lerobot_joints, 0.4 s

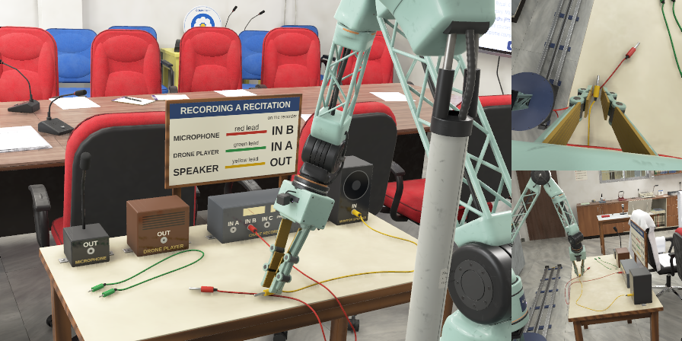R joints -3 32 132 54 27 -143, 571 153 37, -4 36 -93, 100 9 0, 24. Torso joints 21. Base. Camera -739 888 780, 85 -44 -29, -44 -90 5
{"j1.pos": -3.1, "j2.pos": 32.4, "j3.pos": 132.2, "j4.pos": 54.1, "j5.pos": 26.9, "j6.pos": -143.3, "grip.pos": 13, "t1.pos": 20.6, "forward.pos": 0.0, "left.pos": 0.0, "turn_left.pos": 0.0}

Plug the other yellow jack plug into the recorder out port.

{"j1.pos": -3.1, "j2.pos": 32.9, "j3.pos": 132.5, "j4.pos": 55.7, "j5.pos": 26.2, "j6.pos": -144.9, "grip.pos": 13, "t1.pos": 20.7, "forward.pos": 0.1, "left.pos": 0.0, "turn_left.pos": 0.0}
